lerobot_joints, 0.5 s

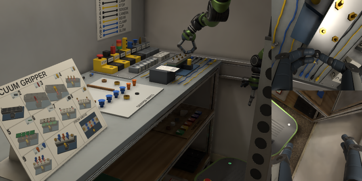R joints 14 -34 74 14 -48 16, 147 -236 720, 44 -24 -87, 64 -60 49, 126, tips 0 -75 146, 12 74 147, -12 74 147. L joints -45 26 56 -45 -80 -87, 528 -97 941, 7 5 -100, 76 65 8, 9, tips 0 13 130, 12 -13 131, -12 -12 131. Torso joints 823. Base. Camera -655 1587 1440, 65 -67 -35, -71 -70 1
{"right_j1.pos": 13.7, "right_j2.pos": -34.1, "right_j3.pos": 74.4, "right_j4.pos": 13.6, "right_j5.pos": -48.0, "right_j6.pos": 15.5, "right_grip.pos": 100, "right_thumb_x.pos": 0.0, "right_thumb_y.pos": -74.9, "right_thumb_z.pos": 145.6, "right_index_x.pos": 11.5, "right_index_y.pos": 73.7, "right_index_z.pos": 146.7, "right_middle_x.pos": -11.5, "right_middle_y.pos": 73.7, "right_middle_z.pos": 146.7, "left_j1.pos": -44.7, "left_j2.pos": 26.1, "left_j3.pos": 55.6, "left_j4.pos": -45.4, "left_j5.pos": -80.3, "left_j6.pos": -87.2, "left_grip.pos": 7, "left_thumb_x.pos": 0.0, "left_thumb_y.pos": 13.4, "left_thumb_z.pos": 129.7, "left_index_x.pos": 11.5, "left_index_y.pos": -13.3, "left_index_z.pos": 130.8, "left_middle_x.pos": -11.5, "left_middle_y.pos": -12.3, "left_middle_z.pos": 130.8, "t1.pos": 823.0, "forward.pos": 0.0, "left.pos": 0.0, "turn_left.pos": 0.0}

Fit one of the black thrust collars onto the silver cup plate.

{"right_j1.pos": 13.8, "right_j2.pos": -34.1, "right_j3.pos": 74.4, "right_j4.pos": 13.6, "right_j5.pos": -48.0, "right_j6.pos": 15.5, "right_grip.pos": 100, "right_thumb_x.pos": 0.0, "right_thumb_y.pos": -74.8, "right_thumb_z.pos": 145.6, "right_index_x.pos": 11.5, "right_index_y.pos": 73.6, "right_index_z.pos": 146.8, "right_middle_x.pos": -11.5, "right_middle_y.pos": 73.6, "right_middle_z.pos": 146.8, "left_j1.pos": -44.7, "left_j2.pos": 26.2, "left_j3.pos": 55.0, "left_j4.pos": -45.5, "left_j5.pos": -79.9, "left_j6.pos": -86.8, "left_grip.pos": 8, "left_thumb_x.pos": 0.0, "left_thumb_y.pos": 15.5, "left_thumb_z.pos": 129.7, "left_index_x.pos": 11.5, "left_index_y.pos": -15.3, "left_index_z.pos": 130.8, "left_middle_x.pos": -11.5, "left_middle_y.pos": -14.3, "left_middle_z.pos": 130.8, "t1.pos": 823.0, "forward.pos": -0.1, "left.pos": 0.2, "turn_left.pos": 0.0}
